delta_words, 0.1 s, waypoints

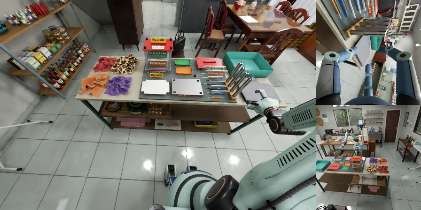R 579 492 372, 32 42 85, 64 -76 14, 56, tips 0 -36 147, 31 18 146, -31 18 146. Base. Camera 1507, 0 84 55, 100 0 0

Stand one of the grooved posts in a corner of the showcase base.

R right 3 down 4 away 3 tipaway 3 cw 1 tipleft 4 open 1t500500499i500500500m500500500 B500500500
